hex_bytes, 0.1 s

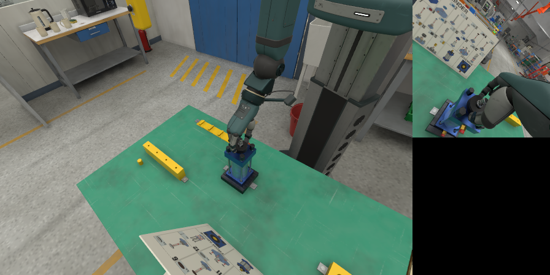R 55 459 395, 0 100 0, -78 0 -63, 23, tips 15 20 124, 16 72 125, 6 45 62. Base. Camera 645, -8 72 69, 99 11 0

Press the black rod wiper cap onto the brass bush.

800800800800800800BB57FF7DB8017FE8207FD800800800800800800
